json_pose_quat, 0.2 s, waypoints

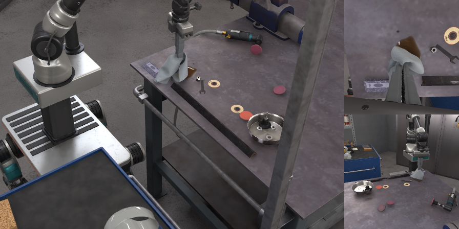R 169 485 942, 0 -1 -100, 98 -17 0, 3. Camera 1523 -569 2162, -59 45 -67, 59 80 1
{"arm": {"position": [0.169, 0.485, 0.942], "rotation": [0.002, 0.766, 0.643, -0.001], "gripper": 0.003}}

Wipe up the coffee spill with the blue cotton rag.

{"arm": {"position": [0.169, 0.497, 0.903], "rotation": [0.001, 0.766, 0.643, 0.001], "gripper": 0.006}}
